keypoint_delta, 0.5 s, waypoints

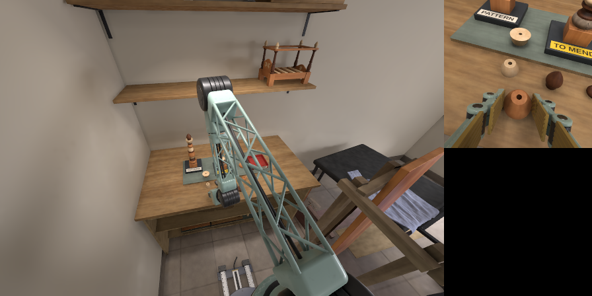R -46 902 625, -24 76 60, 93 0 36, 52. Base. Camera 934, 0 63 78, 100 0 0

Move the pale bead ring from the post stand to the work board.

R500496501486501493515501504 B500500500
